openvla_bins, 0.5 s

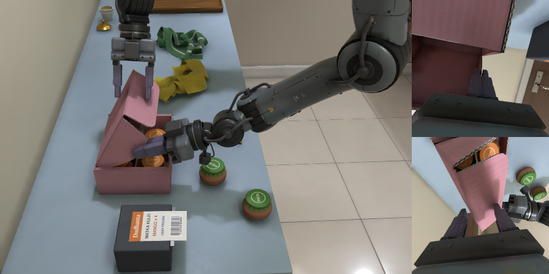R -168 -103 957, -6 98 21, 100 4 7, 59. L -151 31 940, -96 24 15, 4 63 -77, 5. Base. Camera 754, 1 -77 -63

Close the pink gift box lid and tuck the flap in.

116 142 138 129 148 103 162 128 128 128 128 128 128 0 128 128 128
